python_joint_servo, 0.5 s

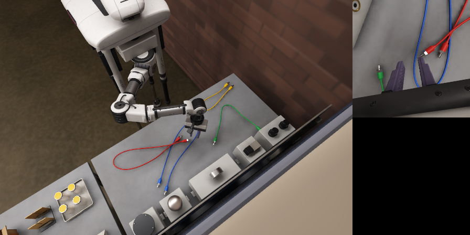R joints 51 103 -87 117 90 -93 113, 704 20 109, 16 -18 -97, -74 -68 0, 28. Torso joints 621. Base. Camera 1042 -269 1177, -40 22 -89, 55 83 -5
arm.servo_j([0.896, 1.800, -1.511, 2.035, 1.574, -1.621, 1.968])
arm.gripper.move(0.028)
torso.move(0.621)
base.move(0.000, 0.000, 0.000)

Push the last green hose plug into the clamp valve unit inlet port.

arm.servo_j([0.505, 1.814, -1.635, 1.786, 1.536, -1.664, 2.231])
